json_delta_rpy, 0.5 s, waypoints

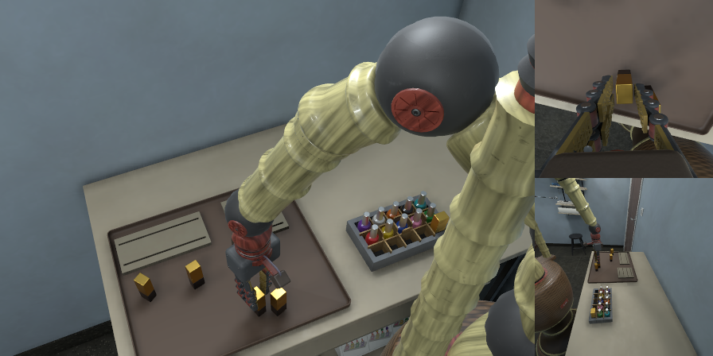R 252 390 85, 0 1 -100, 63 -77 -1, 28. Base. Camera -234 344 1011, 65 2 -76, -1 -100 -3

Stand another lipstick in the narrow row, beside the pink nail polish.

{"arm": {"position": {"x": -0.2, "y": 0.2, "z": 0.0}, "rotation": {"roll": -0.1, "pitch": 0.0, "yaw": 0.0}, "grip": 0.11}}
